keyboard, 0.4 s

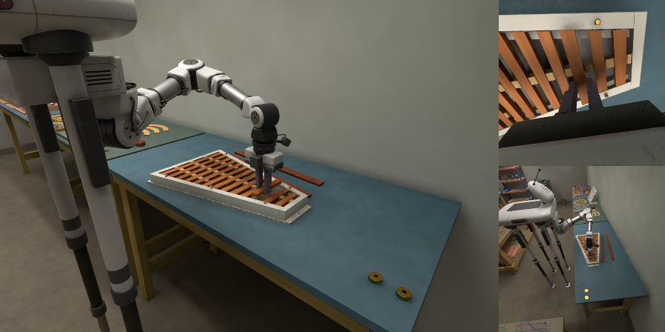R 40 402 784, -1 100 0, 74 1 -67, 18. Base. Camera 468, 0 39 92, 100 1 0

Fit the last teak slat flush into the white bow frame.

> f11 x18
